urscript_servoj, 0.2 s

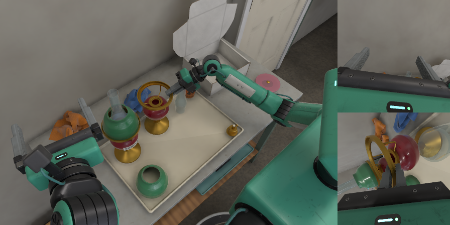R joints 31 23 -26 99 -114 69 57, 652 -79 221, 34 74 -58, -24 -53 -82, 10. L joints 43 66 20 138 -111 80 35, 452 377 690, 98 -19 -7, -19 -98 2, 110. Torso joints 803. Base. Camera 103 391 1101, 44 -37 -82, -64 -77 1
servoj([0.5491, 0.4013, -0.4541, 1.7259, -1.9974, 1.2122, 0.9966]) # right
rq_move(232) # right
servoj([0.7430, 1.1567, 0.3488, 2.4078, -1.9438, 1.3941, 0.6136]) # left
rq_move(0) # left
set_torso([0.803])
set_base([0.000, 0.000, 0.0000])

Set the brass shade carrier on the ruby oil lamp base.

servoj([0.5454, 0.3995, -0.4552, 1.7213, -1.9981, 1.2059, 0.9911]) # right
rq_move(255) # right
set_base([0.000, 0.000, 0.0004])
